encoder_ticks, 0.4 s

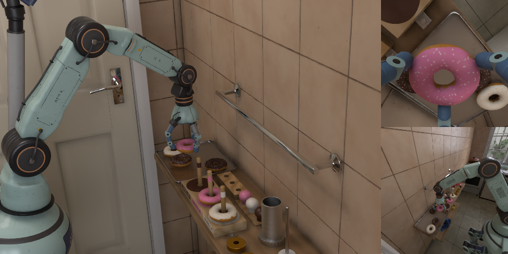R joints -20 21 96 -5 53 -93, 459 167 123, 0 0 -100, -43 90 0, 79, tips 0 -48 147, 41 24 147, -41 23 146. Torso joints 189. Base. Camera 233 -1442 903, 14 90 -40, 98 -18 -7
1823,2290,3140,1994,2651,987,79,0,-48,147,41,24,147,-41,23,146,189,0,0,2048

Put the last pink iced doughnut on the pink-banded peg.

1920,2243,3134,2018,2702,854,64,0,-45,147,37,21,146,-37,21,146,189,0,0,2048
